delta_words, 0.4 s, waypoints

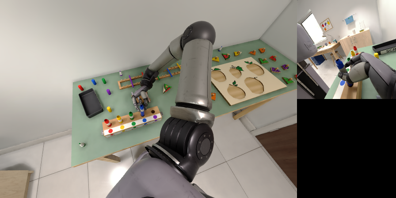R -32 475 239, 25 30 -92, -96 0 -27, 6, tips 13 26 104, 13 52 105, 5 38 55, -8 35 50. Base. Head -48 58. Camera 579, 0 85 52, 100 0 0

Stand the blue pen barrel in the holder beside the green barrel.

R down 7 tipaway 0 close 6t501505499i501495499m500500500r500501499 B500500500 E500500
